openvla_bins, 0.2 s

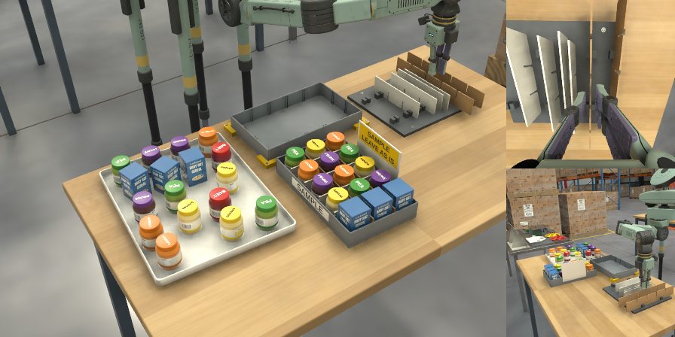R 541 -298 1782, 5 78 63, 84 -37 39, 16. Base. Camera 1009, -4 -78 -63

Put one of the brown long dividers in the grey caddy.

129 139 137 128 128 128 33 128 128 128
